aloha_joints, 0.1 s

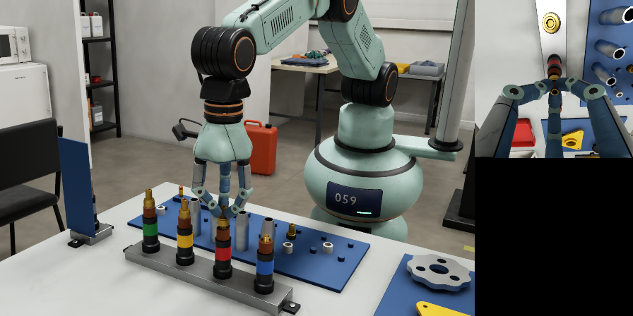R joints 13 42 61 2 69 -152, 606 -144 146, 0 1 -100, -74 67 0, 6, tips 0 -10 146, 11 5 146, -10 7 146. Torso joints 277. Base. Camera 1252 136 469, -88 -35 -32, -37 93 2
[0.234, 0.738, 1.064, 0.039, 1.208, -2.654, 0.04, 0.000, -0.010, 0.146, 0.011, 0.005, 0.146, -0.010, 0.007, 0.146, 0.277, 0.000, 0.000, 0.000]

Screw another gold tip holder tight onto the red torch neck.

[0.234, 0.731, 1.075, 0.039, 1.199, -2.153, 0.00, 0.000, -0.003, 0.143, -0.002, 0.001, 0.140, 0.001, 0.000, 0.140, 0.277, 0.000, 0.000, 0.000]
